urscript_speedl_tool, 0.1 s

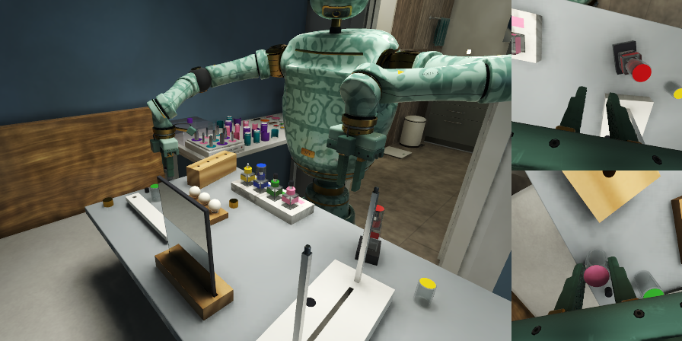R -281 417 920, 0 100 1, 53 1 -85, 30. L 216 296 612, 0 100 -1, 65 0 -76, 28. Base. Camera 1275, 1 41 91, 100 -2 0

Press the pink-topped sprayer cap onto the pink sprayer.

speedl(in_tool([0.071, 0.097, -0.153, -0.01, -0.02, -0.53]), a=5) # right
rq_move(255) # right
speedl(in_tool([0.000, 0.000, 0.000, 0.00, 0.00, 0.00]), a=5) # left
rq_move(191) # left
set_base([0.000, 0.000, 0.00])
